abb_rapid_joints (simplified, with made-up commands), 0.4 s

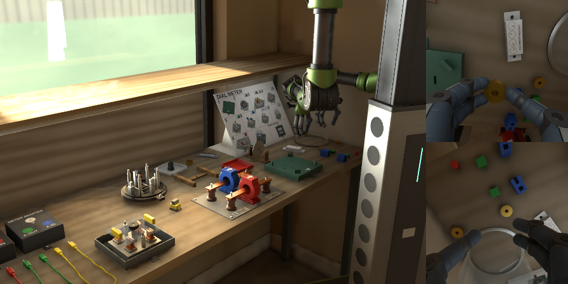R joints -30 10 81 -36 -105 -77, 472 -65 131, -5 2 -100, -17 99 3, 41, tips 0 -30 146, 12 29 146, -12 28 147. L joints -12 -10 100 37 -61 125, 427 78 116, 2 -9 -100, 53 -84 9, 19, tips 0 18 145, 12 -19 147, -12 -17 146. Torso joints 786. Base. Camera -1180 936 702, 91 -25 -33, -27 -96 -1
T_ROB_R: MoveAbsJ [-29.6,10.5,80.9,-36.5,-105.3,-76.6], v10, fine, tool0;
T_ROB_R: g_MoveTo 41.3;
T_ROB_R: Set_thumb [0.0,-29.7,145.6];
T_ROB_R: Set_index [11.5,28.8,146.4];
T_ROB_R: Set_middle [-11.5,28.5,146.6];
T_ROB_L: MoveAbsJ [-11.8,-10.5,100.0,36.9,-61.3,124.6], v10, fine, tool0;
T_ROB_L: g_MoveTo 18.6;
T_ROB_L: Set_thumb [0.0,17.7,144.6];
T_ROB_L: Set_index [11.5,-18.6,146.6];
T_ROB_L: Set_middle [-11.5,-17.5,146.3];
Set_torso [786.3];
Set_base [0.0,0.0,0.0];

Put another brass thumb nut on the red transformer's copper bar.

T_ROB_R: MoveAbsJ [-31.8,12.9,67.8,-31.1,-101.6,-57.3], v150, fine, tool0;
T_ROB_R: Set_thumb [0.0,-29.9,145.6];
T_ROB_R: Set_index [11.5,29.0,146.4];
T_ROB_R: Set_middle [-11.5,27.8,146.5];
T_ROB_L: MoveAbsJ [-14.9,-23.5,109.4,23.0,-43.7,141.4], v150, fine, tool0;
T_ROB_L: g_MoveTo 4.0;
T_ROB_L: Set_thumb [0.0,1.6,138.6];
T_ROB_L: Set_index [11.5,-2.6,140.6];
T_ROB_L: Set_middle [-11.5,-4.0,141.6];
Set_base [0.1,-0.1,0.0];
